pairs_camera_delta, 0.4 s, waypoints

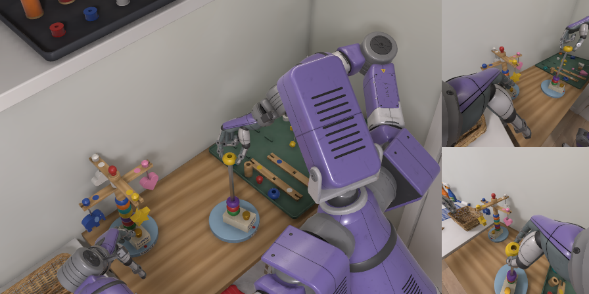R 24 26 1422, -18 92 35, -87 -32 38, 21, tips 15 22 124, 15 70 126, 7 45 63, -10 43 56. L -203 255 1262, 52 45 73, 35 66 -66, 96, tips 15 12 123, 21 -106 124, 4 -106 125, -13 -107 122. Base. Camera 1344, -6 -69 -72

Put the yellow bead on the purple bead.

R: position x=+6 y=+69 z=+73 rotation rx=+0.3 ry=+0.3 rz=-0.3 grip=-15 thumb thumb_x=+1 thumb_y=+12 thumb_z=-2 index index_x=+2 index_y=-12 index_z=-2 middle middle_x=+0 middle_y=-1 middle_z=+1 ring ring_x=+0 ring_y=+0 ring_z=+0 | L: position x=+0 y=+0 z=+0 | base forward=+0 left=+0 turn_left=+0.0
